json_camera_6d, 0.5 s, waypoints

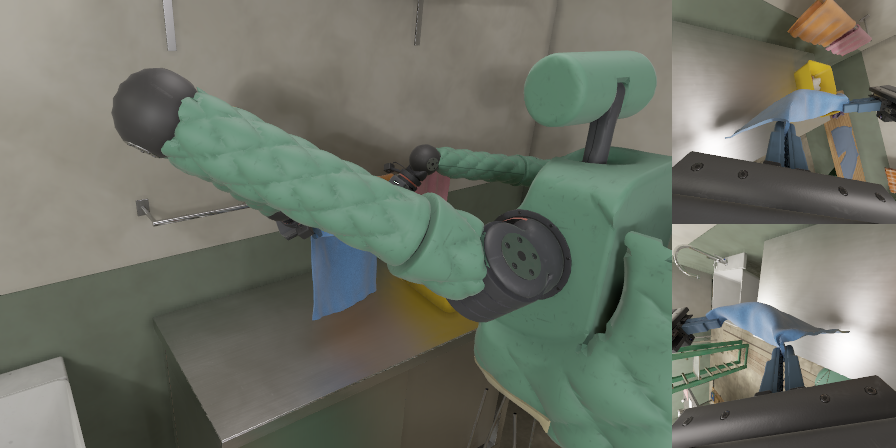R 122 -18 1436, -62 78 8, 39 21 89, 4. L -52 24 1333, 37 36 86, 87 -47 -18, 3. Base. Camera 948, 3 -92 -40
{"right": {"position": [0.122, -0.018, 1.436], "rotation": [-0.680, -0.588, 0.439, 0.392, 0.215, 0.894], "gripper": 0.004}, "left": {"position": [-0.052, 0.024, 1.333], "rotation": [-0.334, -0.810, 0.482, 0.866, -0.466, -0.182], "gripper": 0.003}, "base": [0.000, 0.000, 0.000]}

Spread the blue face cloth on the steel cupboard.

{"right": {"position": [0.105, -0.028, 1.470], "rotation": [-0.670, -0.603, 0.433, 0.391, 0.209, 0.896], "gripper": 0.000}, "left": {"position": [-0.063, 0.016, 1.363], "rotation": [-0.320, -0.915, 0.245, 0.918, -0.363, -0.158], "gripper": 0.000}, "base": [0.000, 0.000, 0.000]}
